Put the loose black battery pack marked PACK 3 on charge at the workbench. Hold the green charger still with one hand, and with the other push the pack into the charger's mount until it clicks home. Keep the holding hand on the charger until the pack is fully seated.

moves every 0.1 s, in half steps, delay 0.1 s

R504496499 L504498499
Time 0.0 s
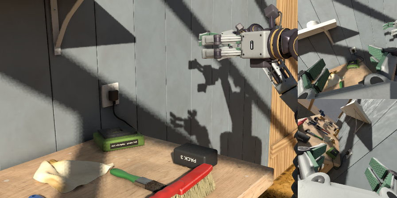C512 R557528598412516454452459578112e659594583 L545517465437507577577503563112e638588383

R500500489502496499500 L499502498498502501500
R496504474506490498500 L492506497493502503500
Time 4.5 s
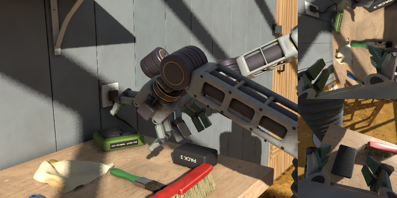C512 R531582492544582464436500423096e578553583 L493564457454569556571566477112e602561378

R509556494
R509544494500502500500
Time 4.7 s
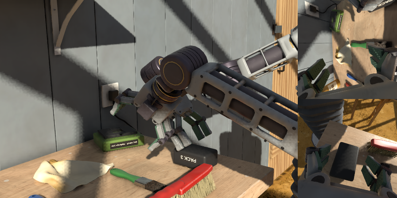C512 R532590492544582463436500423096e580557582 L493564457454569556571566477112e602561378

R507524495 L503496501
R506508498
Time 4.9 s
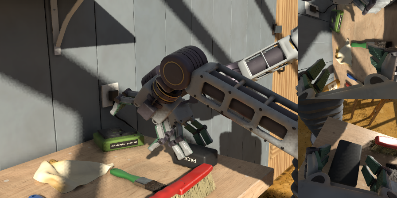C512 R532595491544582463435500424096e580558582 L493564457454569556571566477112e602561378

hold
hold
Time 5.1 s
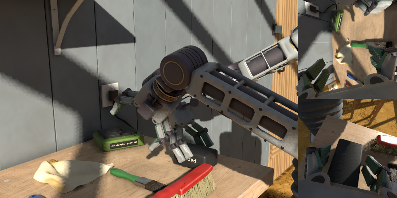C512 R533595491544582463435500424096e580558582 L493564457454569556571566477112e602561378

R503498501500500500460
R502498499500500500460
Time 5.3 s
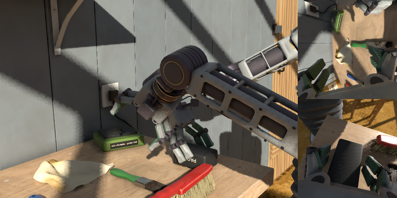C512 R533595491544582463435500424096e580558582 L493564457454569556571566477112e602561378

R502498499500500500460
R503498501
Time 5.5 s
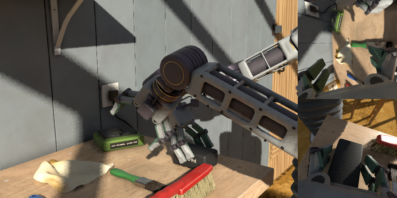C512 R533596491544582463435500424073e580558582 L493564457454569556571566477112e602561378

hold
hold
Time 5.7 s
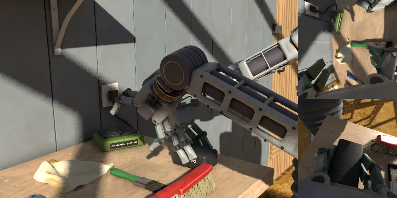C512 R533596491544582463435500424072e580558582 L493564457454569556571566477112e602561378

hold
hold
R503480501500508500500 L503498501500500500460
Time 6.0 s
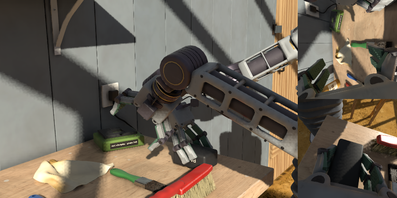C512 R533596491544582463435500424072e580558582 L493564457454569556571566477112e602561378

R501460502500516500500 L503498501500500500460
R496434506501524502500 L503496501500500500460
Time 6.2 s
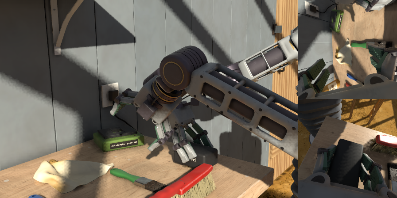C512 R533592491542582460431500428072e581557584 L493564457454569556571566477104e602561378

R491422514500530500500 L503496501500500500460
R479428534500532500500 L504496500498500501460
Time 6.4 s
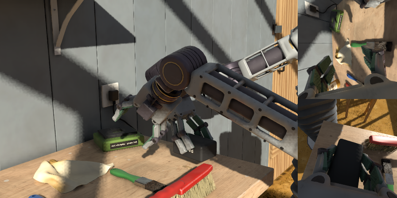C512 R532586492538582457425500434072e581557586 L493564457454569556571566477076e602561378

R464446555500534500500 L504496500498500501463
R453470571500534500500
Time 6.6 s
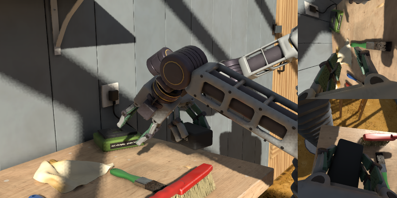C512 R529579496532582453417500444072e582554590 L493564457454569556571566476040e602561378

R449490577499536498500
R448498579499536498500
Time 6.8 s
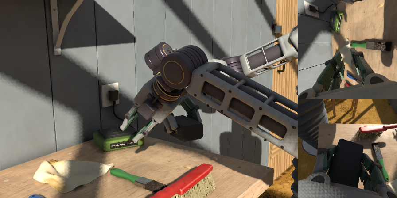C512 R523577504526582449410500456072e584552595 L493564457454569556571566476029e602560378

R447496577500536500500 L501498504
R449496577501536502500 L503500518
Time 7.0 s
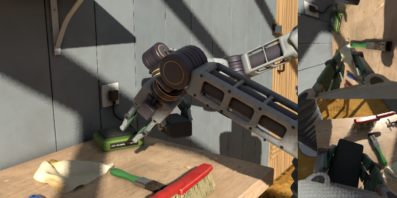C512 R517578513519582445405501469072e587552600 L493564457454569556571566476029e602560378

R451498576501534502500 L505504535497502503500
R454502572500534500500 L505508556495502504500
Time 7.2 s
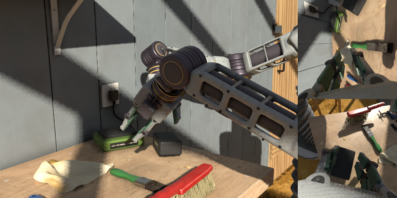C512 R510577524509582443401500485055e591550606 L493565461454569555570566475029e600561380

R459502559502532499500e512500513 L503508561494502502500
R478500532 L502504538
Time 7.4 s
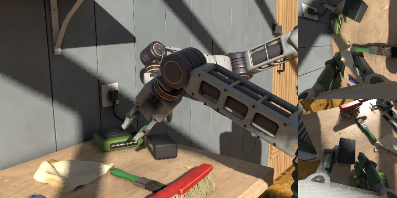C512 R505578531502582442400500497055e593549608 L493566468454570554570567473029e598561384

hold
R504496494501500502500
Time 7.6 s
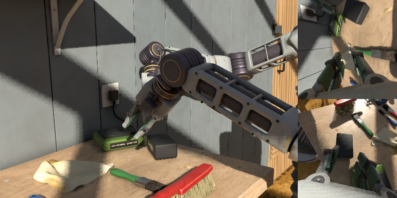C512 R504578532501582442400501499055e593549608 L493566470454571554570566473029e598561384

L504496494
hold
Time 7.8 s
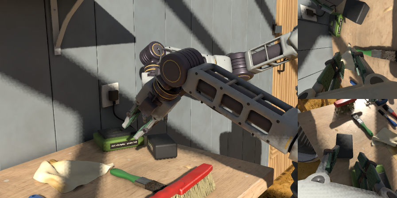C512 R504578532501582443400500499055e593549609 L493566470454570554570566473029e598561384

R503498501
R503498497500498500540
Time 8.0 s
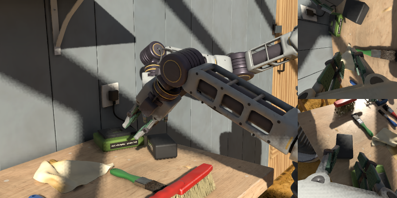C512 R504578532500582443400500499055e593549609 L494566470454570554570566473029e598561384

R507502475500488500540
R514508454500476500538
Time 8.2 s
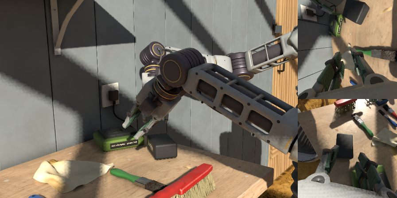C512 R504579530503582443400500495073e592550607 L494566470454570554570566473029e598561384

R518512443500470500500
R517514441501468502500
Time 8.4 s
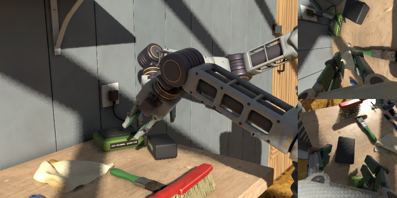C512 R506580526508582443401500487096e591550605 L493566470454570554570566473029e598561384

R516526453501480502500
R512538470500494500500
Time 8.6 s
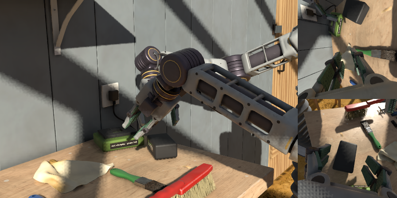C512 R507583518514582445403500475096e587552600 L493566469454570554570566473029e598561384

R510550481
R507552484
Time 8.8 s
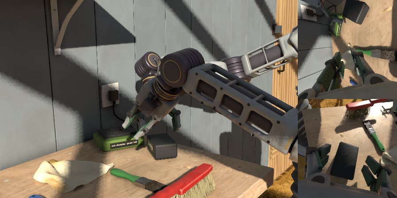C512 R508587517515582445403500475096e587553599 L493566470454570554570566473029e598561384

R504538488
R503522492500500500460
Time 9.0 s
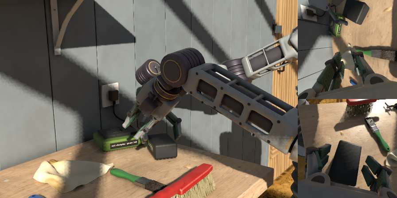C512 R509593515515582445403500475096e588555598 L494566470454570554570566473029e598561384

R503510497500500500460
R504502499501500502460
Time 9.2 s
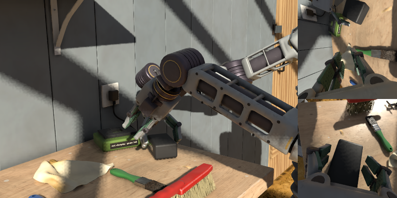C512 R509596515515582445403501475084e588556597 L493566470454570554570566473029e598561384

hold
hold
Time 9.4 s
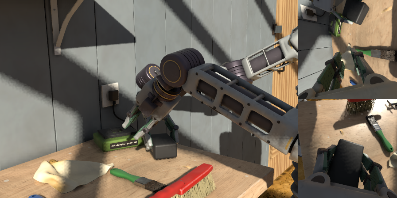C512 R509596515514582445403500475072e588556597 L493566470454570554570566473029e598561384

hold
hold
R502478499500508500500
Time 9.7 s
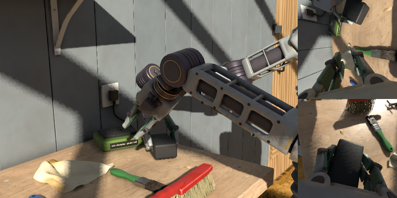C512 R509596515514582445403500475072e588556597 L493566470454570554570566473029e598561384

R500458500500518500500
R498434505500526500500
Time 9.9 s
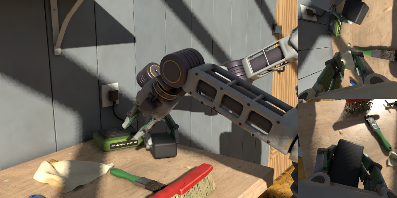C512 R509594514512582444402500479072e588556598 L493566470454570554570566473029e598561384

R495420515500530500500 L505496502
R481426538500534500500 L505500517498500501500
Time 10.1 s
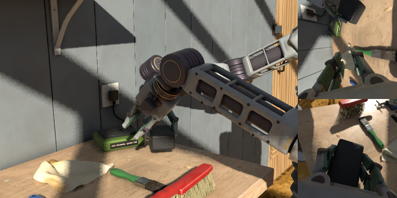C512 R508584516504582443400500493072e590553603 L494566470454570554570566473029e598561384

R469448562500536500500 L503506540496502501500
R460472578500538500500 L504512563494504502500
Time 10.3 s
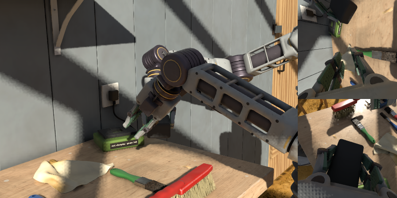C512 R505579521498582443400500504072e591552604 L494567472454571554569566472029e597561385

R458490584500538500500 L505516578493504503500
R459496581500536500500 L506516586491502504500
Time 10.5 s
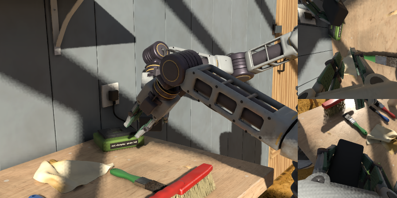C512 R500577529490582444402500518072e593550608 L494569480454572553568566469029e595561389

R463498575500536500500 L508516590491502504500e474500564
R468496565500538500500 L507516588491504506500e476500568
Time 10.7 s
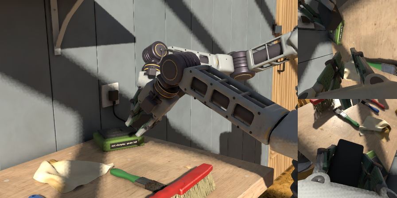C512 R496578539482582445405500531072e596548612 L494571490454573550567566466029e592561394

R472496559501538502500 L507518588493504505500e477496567
R473496552503538501500 L508518590493504503500e476490570
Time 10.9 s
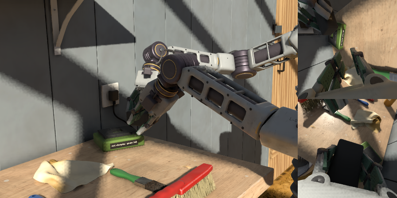C512 R492578546475582448411501545072e598547614 L494573500453574549566566463029e590561401

R476494546502538499500 L506516590491504504500e478488574
R481494540500536500500 L505516588491504506500e481488577
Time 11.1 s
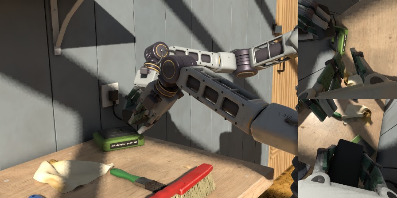C512 R489578552467582453418500557072e600546616 L495576511454575547565565460029e587560409

R484494536501536502500 L507520588493504505500
R486494529500538500500 L507526583493504505500
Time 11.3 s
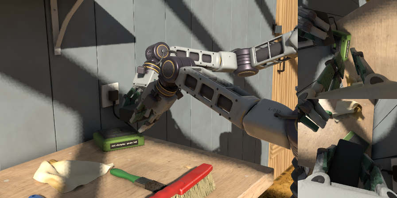C512 R486578557459582460429500571072e602545618 L495579523453576545562565456029e584558421

R490496523500538500500 L506540575493502503500
R494494517500534500500 L504552554493502503500
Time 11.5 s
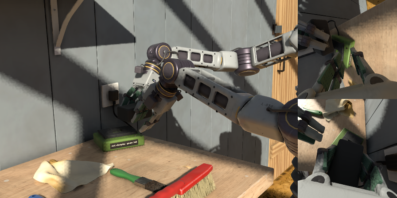C512 R484578560454582466441500581072e603545619 L495583532453577543561564454029e584557428

R496494512502530499500 L506558530493504505500
R498494505502524499500 L504550511495502504500
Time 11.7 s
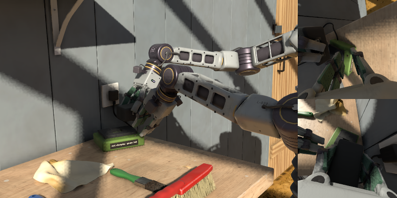C512 R483578562451582471450500587072e603545619 L495590536452578541560563451029e584557432

R501494502501518502500 L502536499
R503494501501510502500 L503516497500502500500
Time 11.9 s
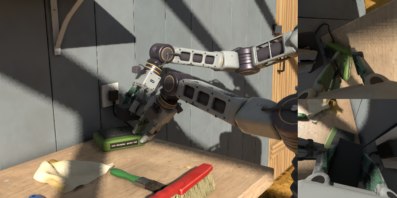C512 R483578562448582475457500590072e603545620 L495595537452578541559563450029e585558433

L505504496500502500500
L504496499
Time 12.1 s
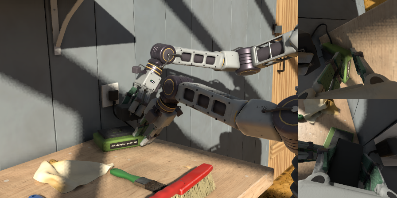C512 R483579562448582476458500591072e604545620 L495595537452578541559563450029e585558433

hold
hold
hold
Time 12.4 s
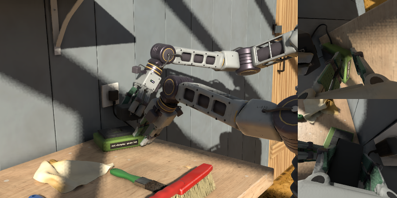C512 R483579563448582476458500591072e604545620 L495595537452578541559563449029e585558433

R503492497 L503496497
R504492494 L504496494
hold
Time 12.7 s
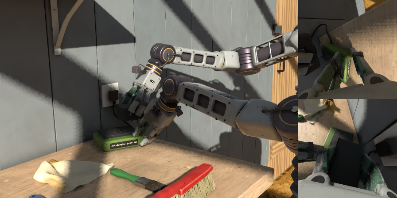C512 R483578562448582476458500591072e603545620 L496595536452578541559563450029e585558433

hold
hold
